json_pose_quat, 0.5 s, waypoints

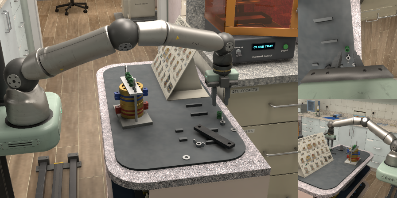R 727 -31 77, 0 0 -100, 100 -4 0, 35. Base. Camera 283 -1300 741, 13 89 -44, 99 -15 -3
{"arm": {"position": [0.727, -0.031, 0.077], "rotation": [0.000, 0.721, 0.693, 0.000], "gripper": 0.035}, "base": [0.000, 0.000, 0.000]}

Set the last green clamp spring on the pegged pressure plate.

{"arm": {"position": [0.726, -0.030, 0.032]}}
